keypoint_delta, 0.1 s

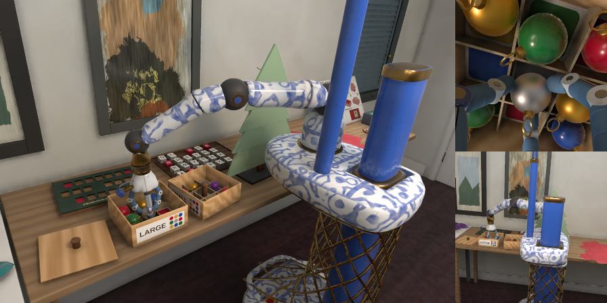R -230 662 899, 8 100 0, -40 4 92, 41, tips 0 -28 146, 24 14 146, -25 14 146. Base. Camera 707, 2 43 90, 100 -6 0

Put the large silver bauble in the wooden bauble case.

R500503500494500512505499487t500500500i499499500m501499500 B500500500
